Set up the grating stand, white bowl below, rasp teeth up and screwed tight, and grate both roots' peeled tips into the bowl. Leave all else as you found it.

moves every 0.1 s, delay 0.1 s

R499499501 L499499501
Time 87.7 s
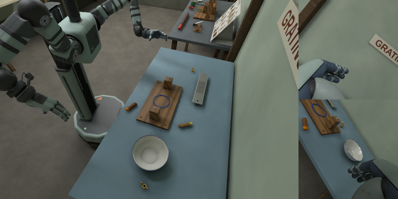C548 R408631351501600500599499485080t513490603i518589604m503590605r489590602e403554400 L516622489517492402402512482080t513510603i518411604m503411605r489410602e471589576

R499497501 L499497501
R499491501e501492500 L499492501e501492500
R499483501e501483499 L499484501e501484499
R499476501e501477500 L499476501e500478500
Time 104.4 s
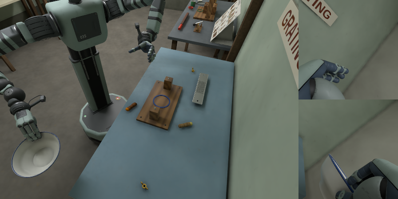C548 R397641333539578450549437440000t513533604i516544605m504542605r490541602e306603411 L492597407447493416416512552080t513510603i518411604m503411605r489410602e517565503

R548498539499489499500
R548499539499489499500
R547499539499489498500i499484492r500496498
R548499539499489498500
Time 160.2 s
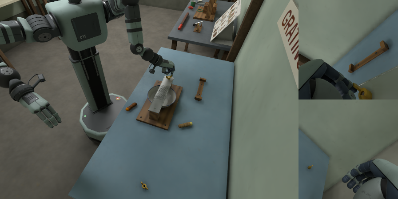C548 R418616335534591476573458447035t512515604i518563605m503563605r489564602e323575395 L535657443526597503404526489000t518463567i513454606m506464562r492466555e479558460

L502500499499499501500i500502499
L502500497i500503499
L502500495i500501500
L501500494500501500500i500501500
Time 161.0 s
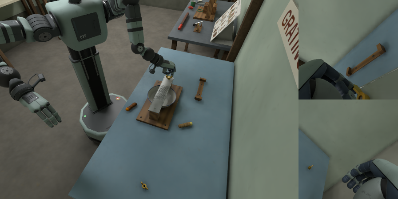C548 R418616335534591476573458447035t512515604i518563605m503563605r489564602e323575395 L536657441526597502403526495000t518463567i514457605m506464562r492466555e480558460

L500499494499511500500i500501500
L499499493499512500500i500499500
L499499492499512500500i500501500
L498500491499512500500i501505498
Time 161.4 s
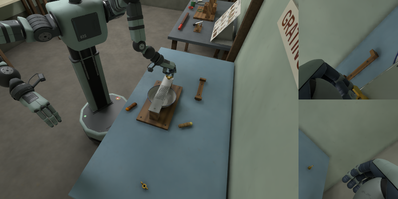C548 R419616335534591475573458447035t512515604i518563605m503563605r489564602e323575395 L536657440526597497404526510000t518463567i514456606m506464562r492466555e481556462

L497500490499512501500i501505498
L496499489499512501500i501505498
L496499488499513500500i500502499
L495499488499512500500i500501500
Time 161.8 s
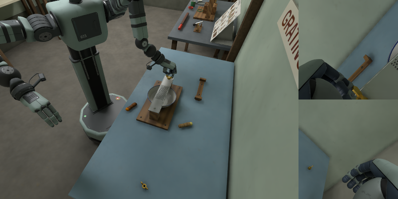C548 R419616335534591475574458447035t512515604i518563605m503563605r489564602e323575395 L537657439525597494407525525000t518463567i514457605m506464562r492466555e483554464

L494499490499509500500
L492499488i501503499
L494499496500502500500i501507498
L496499499i500502499
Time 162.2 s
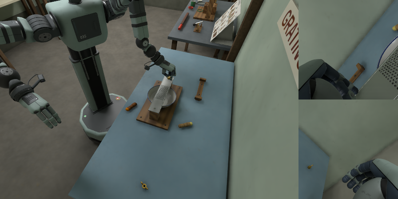C548 R418617334534591476573458446035t512515604i518563605m503563605r489564602e323575395 L534657434524597490410526535000t518463567i514459605m506464562r492466555e484554465

L498499500
L497500499i500499500
L496500498i500499501
L496500498i500499500
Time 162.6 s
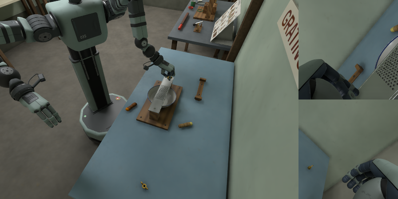C548 R419616335534591475573458447035t512515604i518563605m503563605r489564602e323575395 L533657434524597490410526535000t518463567i515462604m506464562r492466555e483553465

L496499499
L495499500i500498501
L495499500i500500501
L496500500
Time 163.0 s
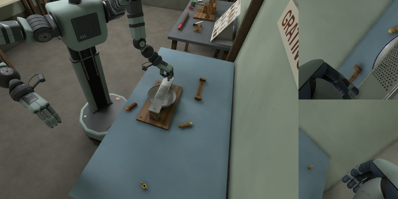C548 R418617335534591476573458447035t512515604i518563605m503563605r489564602e323575395 L531657433524597490410526535000t518463567i515460604m506464562r492466555e481553464

L498500503i499500500
L500500506
L501499507
L501500507
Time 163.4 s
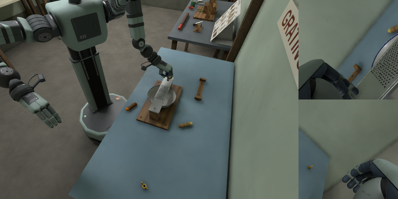C548 R418617335534591476573458447035t512515604i518563605m503563605r489564602e323575395 L530657434524597490410526535000t518463567i514460605m506464562r492466555e481553464

L501500507
L501499507
L501497507
L501496506
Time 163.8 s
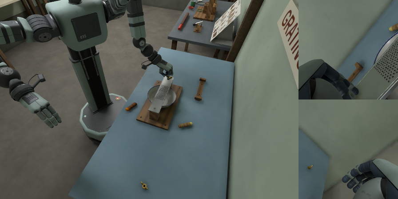C548 R419616335534591476573458447035t512515604i518563605m503563605r489564602e323575395 L531657436524597490410526535000t518463567i514460605m506464562r492466555e482553464

L501495505
L501494504
L500494502
L500494501
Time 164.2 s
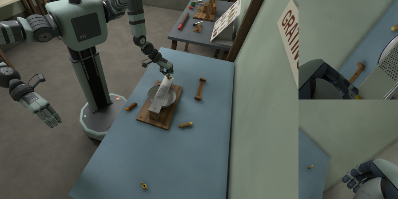C548 R419616335534591476573458447035t512515604i518563605m503563605r489564602e323575395 L531655437524597490410526535000t518463567i514460605m506464562r492466555e482551466

L500494501
L500494502
L500494502
L500493501
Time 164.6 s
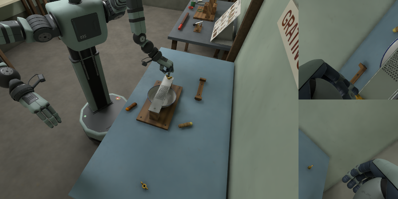C548 R419617335534591476573458447035t512515604i518563605m503563605r489564602e323575395 L531652437524597490410526535000t518463567i514460605m506464562r492466555e481549467

L500493501
L500494501
L500494502
L500494502
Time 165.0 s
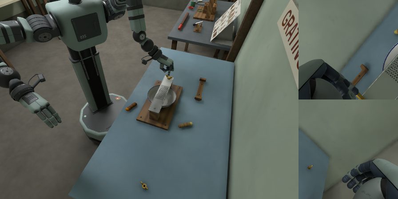C548 R418616335534591476573458447035t512515604i518563605m503563605r489564602e323575395 L531650437524597490410526535000t518463567i514460605m506464562r492466555e480547469

L500494502
L500494501
L500493501
L500493501
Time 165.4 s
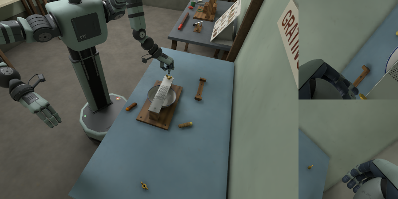C548 R419616335534591476573458447035t512515604i518563605m503563605r489564602e323575395 L531647437524597490410526535000t518463567i514460605m506464562r492466555e480545470

L500494502
L500495502
hold
L500498501
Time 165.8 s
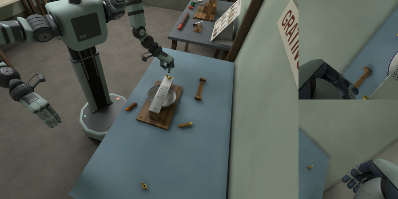C548 R419616335534591476573458447035t512515604i518563605m503563605r489564602e323575395 L531645437524597490410526535000t518463567i514460605m506464562r492466555e479543472

L501499501
hold
L502502503500503500500
L506507507501512500500
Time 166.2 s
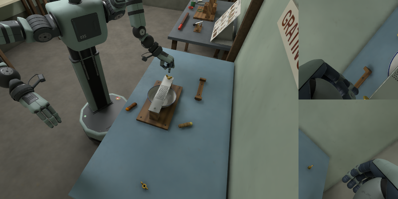C548 R419617335534591476573458447035t512515604i518563605m503563605r489564602e323575395 L531645437524597490410526535000t518463567i514460605m506464562r492466555e479543472

L511512511501520500500
L513514513500524500500
L512514512499522500500
L508513508499515500500
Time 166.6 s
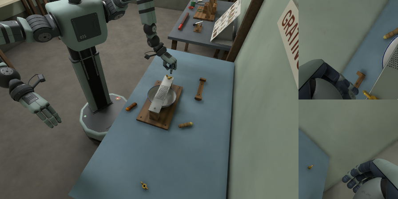C548 R419616335534591476574458447035t512515604i518563605m503563605r489564602e323575395 L536650441520597485423525559000t518463567i514460605m506464562r492466555e491544480

L504513504500507500500
L500513501500503499500
L499512501
L499507502500500500500
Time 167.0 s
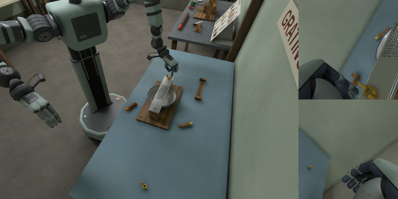C548 R418616335534591476573458447035t512515604i518563605m503563605r489564602e323575395 L537656442520596483430526566000t518463567i514460605m506464562r492466555e500548485

hold
L500500502
hold
L500500500
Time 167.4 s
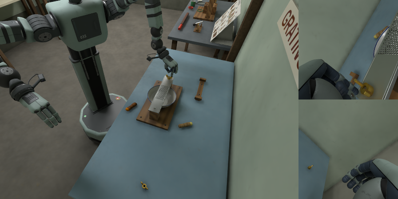C548 R419616335534591476573458447035t512515604i518563605m503563605r489564602e323575395 L537657442519597483429526566000t518463567i514460605m506464562r492466555e501550485

L499500498500500501500
L498500497
L499499497
L500499497
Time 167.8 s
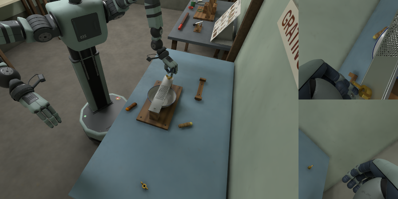C548 R419617335534591476573458447035t512515604i518563605m503563605r489564602e323575395 L537657441519597483429525566000t518463567i514460605m506464562r492466555e500550484

L500499497
L499500496
L498500496i500499500
L497499495
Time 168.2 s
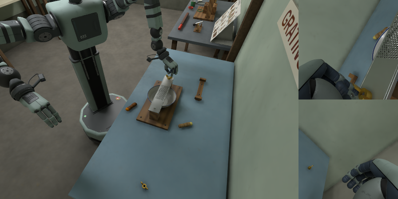C548 R419616335534591475574458447035t512515604i518563605m503563605r489564602e323575395 L537657440519597483429525566000t518463567i515461604m506464562r492466555e500550483

L496499494i500497501
L500499500500500500500
Li499496502
L500500499
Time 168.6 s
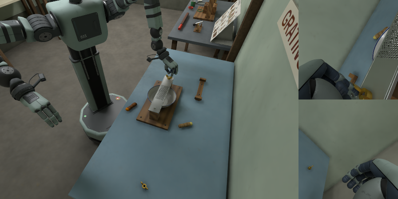C548 R419616335534591475574458447035t512515604i518563605m503563605r489564602e323575395 L537657440519597483429525566000t518463567i515461604m506464562r492466555e499550483

hold
hold
Li499497501
L499499498i499496501
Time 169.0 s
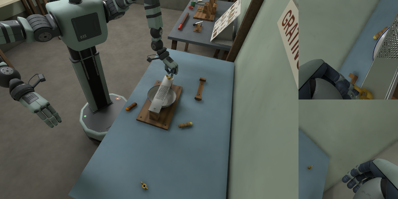C548 R419616335534591475573458447035t512515604i518563605m503563605r489564602e323575395 L537657440519597483429525566000t518463567i515461604m506464562r492466555e500550483

L498499497499500500500
L496499495498501500500
L495499494
L494499494i499495502
L493499492
L493499491
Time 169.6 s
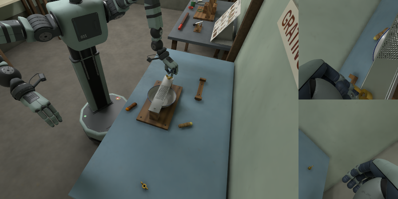C548 R419616335534591475574458447035t512515604i518563605m503563605r489564602e323575395 L537657440519597482429526566000t518463567i515461604m506464562r492466555e500550483

L493499490
L492499489499502501500
L491499488499504501500
L490499487499506501500
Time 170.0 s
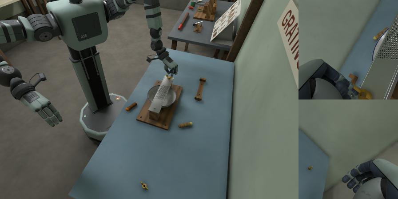C548 R419616336534591475574458447035t512515604i518563605m503563605r489564602e323575395 L537657440519597483430526566000t518463567i515460604m506464562r492466555e499550482

L490499486499507501500
L489499485499508501500
L487499485499508501500
L486499485499508501500
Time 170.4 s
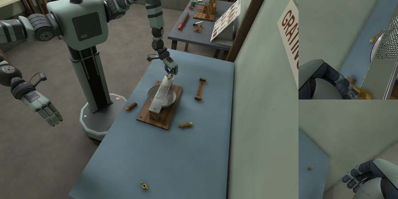C548 R420616336534591475574458447035t512515604i518563605m503563605r489564602e323575395 L537657439518597481435526571000t518463567i514460604m506464562r492466555e501551484

L485499484498509501500
L484499484498509501500
L483499484499507502500
L481499483499505502500
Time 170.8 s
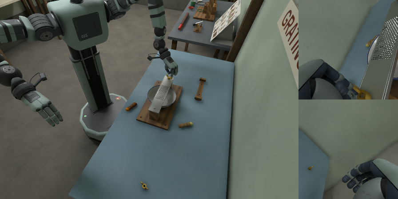C548 R420616336534591475574458447035t512515604i518563605m503563605r489564602e323575395 L537657439517596479442527577000t518463567i514460604m506464562r492466555e503551486

L480499483
L497498497500500500500
hold
L496499496501500499500
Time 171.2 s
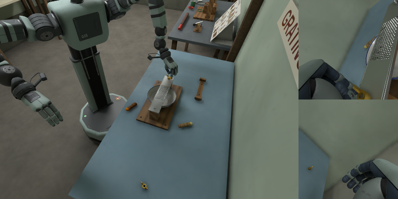C548 R419616336534591475574458447035t512515604i518563605m503563605r489564602e323575395 L536657439516596479443526578000t518463567i514459605m506464562r492466555e503551487

hold
hold
hold
L499499500
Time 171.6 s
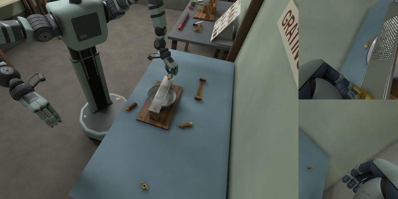C548 R419616335534591475574458447035t512515604i518563605m503563605r489564602e323575395 L537657439517596480443526578000t518463567i514459605m506464562r492466555e503551487

L504498505
L507496507
L506491507i500501500
L504475506i500503499
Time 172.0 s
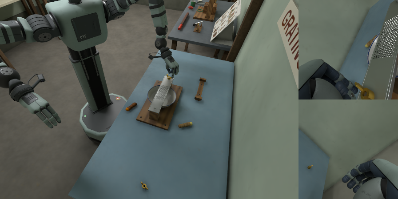C548 R418617334534591476573458447035t512515604i518563605m503563605r489564602e323575395 L538656440516597480444526579000t518463567i514456606m506464562r492466555e504551489

L502462504
L500471502i500502499
L499489502
hold
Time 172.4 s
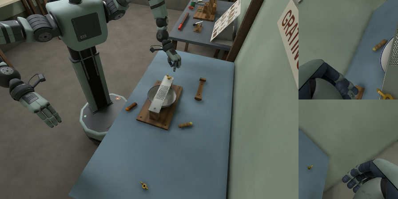C548 R418616335534591475573458447035t512515604i518563605m503563605r489564602e323575395 L539645441517596480444526578000t518463567i514460605m506464562r492466555e499543493

hold
hold
hold
hold
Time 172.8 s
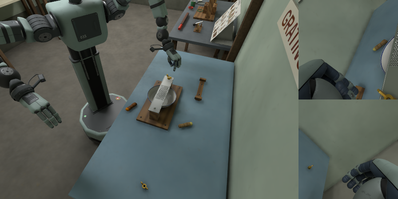C548 R419617335534591476574458447035t512515604i518563605m503563605r489564602e323575395 L539645441516597480444526578000t518463567i514460604m506464562r492466555e499542493

L500499502
hold
hold
hold
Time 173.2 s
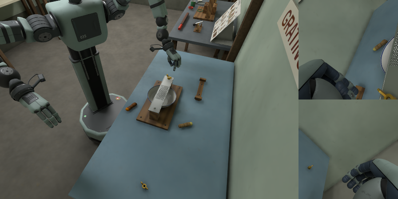C548 R419616335534591476573458447035t512515604i518563605m503563605r489564602e323575395 L539645441517597480444526578000t518463567i514460604m506464562r492466555e499542494

hold
B502499502
B509494507
B519487513
B530479520
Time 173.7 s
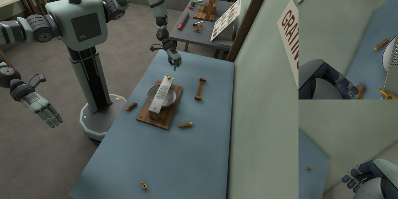C548 R421616334535591476574458448035t512515604i518563605m503563605r489564602e324575393 L540644442517596479443527578000t518463567i514460604m506464562r492466555e499542493

B538474525
B545469530
B551466534
B554464537
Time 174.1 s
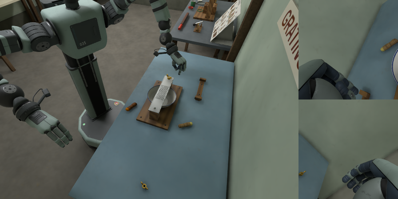C548 R436617314536591479578458453035t512515604i518563605m503563605r489564602e334575369 L546645431518597481437526573000t518463567i514460604m506464562r492466555e501543482

B555464537
B554465536
B550467534
B546469531
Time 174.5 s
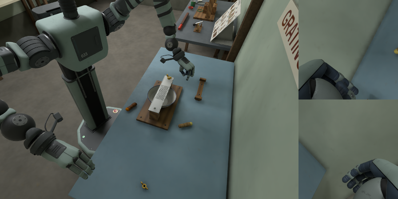C548 R459617292538591483583458462035t512515604i518563605m503563605r489564602e351575336 L556645420520597484429526566000t518463567i514460604m506464562r492466555e505543466

B538474526
B530480520
B520487514
B510493507
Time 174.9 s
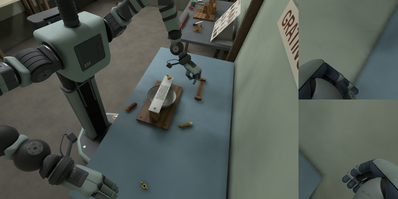C548 R475617278539591486585458468035t512515604i518563605m503563605r489564602e366575313 L563645413521597485425526561000t518463567i514460604m506464562r492466555e510542455

hold
hold
hold
hold
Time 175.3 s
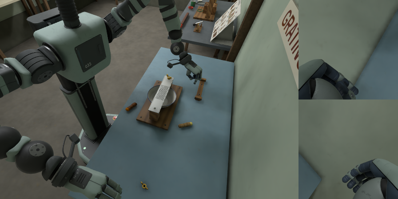C548 R476616279540591486585458469035t512515604i518563605m503563605r489564602e368575309 L563645414522596485424526560000t518463567i514460604m506464562r492466555e510542453

hold
hold
hold
hold
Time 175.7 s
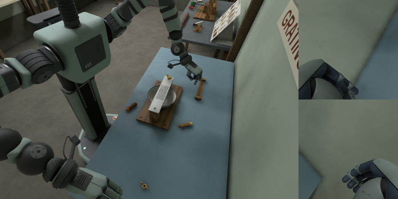C548 R477617278539591486585458469035t512515604i518563605m503563605r489564602e369575309 L564645413521597485424526560000t518463567i514460604m506464562r492466555e511543452

hold
hold
Ri500501500
Rt500496501i500506501m500503501r500498499
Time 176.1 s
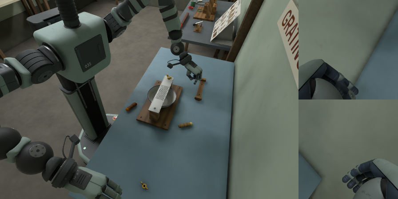C548 R477616278539591486585458469035t512515604i518563605m503563605r489564602e369575309 L564645414521597485424526560000t518463567i514460604m506464562r492466555e511542453

Rt500487502i501512502m501510502r501486493
Rt500479500i502520500m502519501r502471475
Rt501479498i502519498m502522499r502473460
Rt501485497i501514497m502518498r502484464
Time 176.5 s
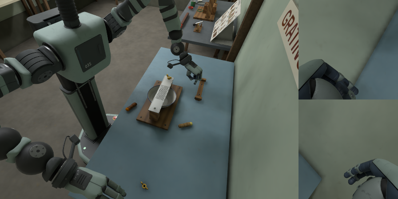C548 R477616278539591486585458469064t512500606i519579607m504576607r490542587e369575309 L564645413521597485424526560000t518463567i514460604m506464562r492466555e511542453

Rm501510499r501497477
Rr500500493
Rt500499500r500501496
hold
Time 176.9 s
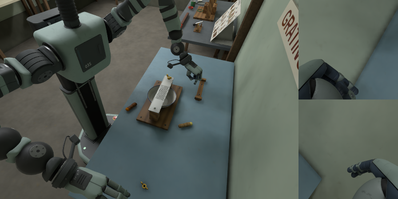C548 R477616278539591486585458469080t513490603i520589604m506590605r492533557e369575309 L564645413521597485424526560000t518463567i514460604m506464562r492466555e511542453

hold
hold
R501502503500499501500i500499501 L501497502
R508518509500492505500t500503501i500493501m500496500 L508482507498504498500
R516536515500485509500t500507501i500489501m500492500 L515465512495508496500
